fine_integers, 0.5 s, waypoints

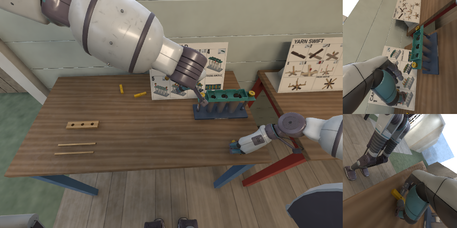R 380 -333 3, 35 14 -93, -37 93 1, 2, tips 24 42 133, 27 75 135, 9 54 93. L 556 -79 242, 33 33 -88, -70 71 0, 36, tips 22 -30 153, 34 -86 154, 9 -86 154. Base. Head -3 55. Camera 103 -3 695, 57 -3 -82, -5 -100 0
37989,-33277,330,-5114,27099,1089,226,2381,4168,13337,2678,7451,13522,866,5419,9290,55570,-7942,24229,-10205,24761,2571,3575,2162,-2964,15317,3376,-8572,15425,853,-8587,15429,0,0,0,-533,9612

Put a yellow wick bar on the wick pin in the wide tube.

38082,-33404,202,-5128,27085,1064,0,2463,4560,13050,2778,6921,13315,866,5319,8891,55609,-7993,24226,-10204,24760,2578,3607,2150,-2979,15315,3372,-8551,15421,849,-8644,15385,10,-4,0,-529,9596
